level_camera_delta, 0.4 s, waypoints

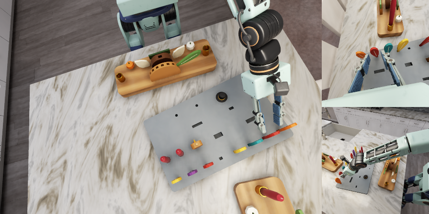R 234 569 122, 25 77 -59, -91 -1 -40, 42. Camera 700, -17 94 31, 98 17 0

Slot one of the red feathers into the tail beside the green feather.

R511531480500499498500
